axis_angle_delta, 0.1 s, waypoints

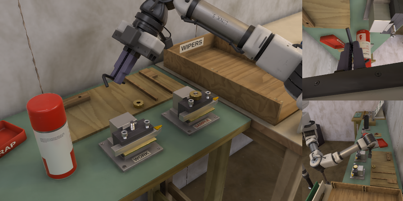R 757 -139 941, 13 65 -75, -98 -1 -18, 5. Base. Camera 291 246 1267, 57 -61 -55, -74 -67 -2

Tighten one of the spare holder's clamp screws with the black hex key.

position: -1.4 2.3 0.3; rotation: 0.15 -0.68 0.72 25.0; gripper: 0.0
base: 0.0 0.0 0.0
